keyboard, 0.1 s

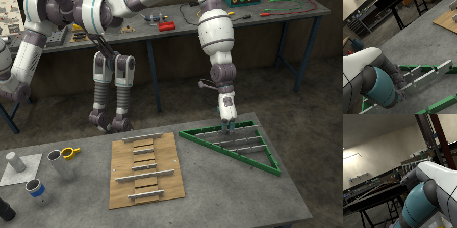R -747 403 798, 62 41 -67, -55 -38 -74, 119, tips 21 -14 152, 30 130 154, 6 130 155. L 171 840 783, 4 100 -5, -14 6 99, 0, tips 21 -47 153, 34 -67 154, 9 -67 155. Base. Camera 890, -6 68 73, 100 8 0

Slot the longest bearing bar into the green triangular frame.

L> f2
